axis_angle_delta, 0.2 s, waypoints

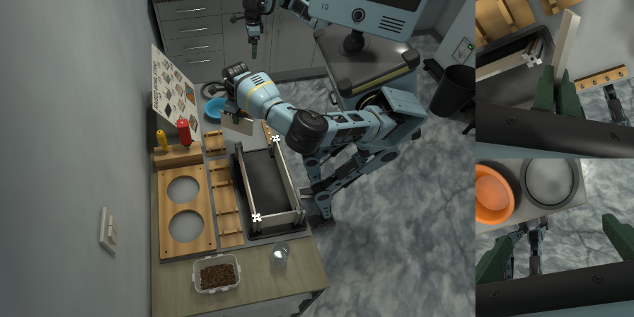R 415 -326 1054, 1 0 -100, 0 -100 0, 110. L 533 92 1035, 1 0 -100, -51 -86 0, 5. Base. Camera 600 867 1858, -5 -59 -81, -99 11 -2

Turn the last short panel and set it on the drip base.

right position: 0.0 0.0 0.0
left position: -2.1 0.9 0.7; rotation: 0.03 0.05 1.00 9.9; gripper: 0.0
base: 0.0 0.0 0.0
